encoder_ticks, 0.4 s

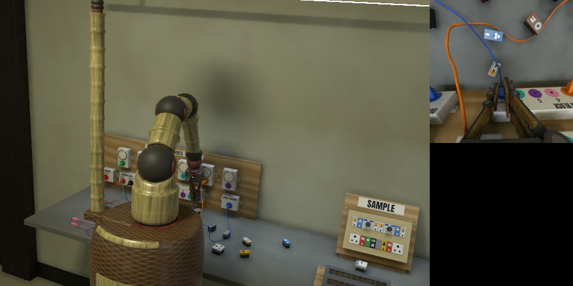R joints -13 49 36 56 -6 25 18, 780 155 86, 24 1 -97, 0 100 1, 11. Torso joints 433. Base. Camera -1087 -596 968, 91 32 -27, 35 -93 8
1905,2600,2456,2685,1979,2336,2248,11,433,0,0,2048

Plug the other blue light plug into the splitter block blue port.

1905,2599,2456,2687,1980,2337,2248,33,433,0,0,2048
